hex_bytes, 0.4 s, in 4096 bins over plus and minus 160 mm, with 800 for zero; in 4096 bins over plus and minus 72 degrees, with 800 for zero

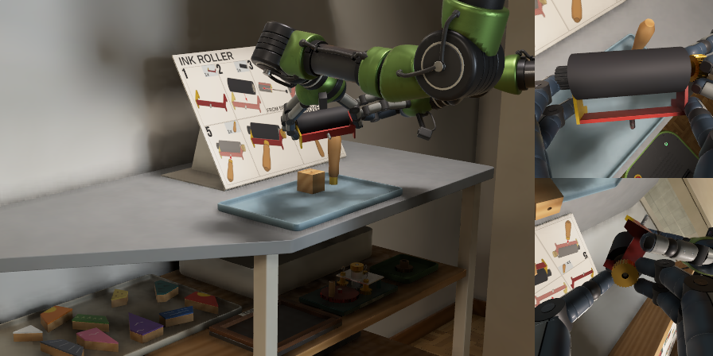R 179 299 1707, -97 18 -17, 6 -49 -87, 20, tips 0 -18 146, 12 19 147, -12 17 147. L 105 318 1661, 7 75 66, 99 -11 2, 111, tips 0 69 146, 12 -67 147, -12 -51 147. Base. Camera 473, 0 25 97, 100 -1 0

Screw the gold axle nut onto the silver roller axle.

80E7FB8037FC805CC5FE780088F7C78007927D680078C7DD8008008008008008003DA8008008008007ED7FB800800800800800800
